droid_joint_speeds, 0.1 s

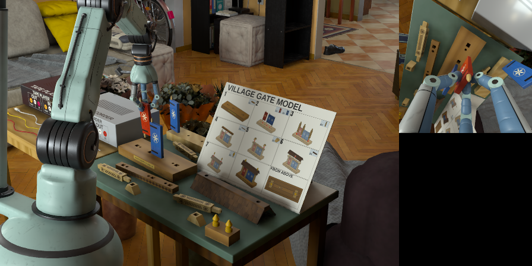R joints -21 20 92 -5 59 36, 465 179 183, 1 0 -100, 97 -22 1, 9, tips 0 -16 147, 8 7 145, -8 7 144. Torso joints 210. Base. Camera -877 -978 812, 76 53 -38, 57 -82 -1

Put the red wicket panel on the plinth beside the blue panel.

[-0.05, 0.05, 0.14, -0.02, -0.19, 0.08, 1.00, 0.000, 0.000, 0.000, 0.000, 0.000, 0.000, 0.000, 0.000, 0.000, 0.000, 0.000, 0.000, 0.00]
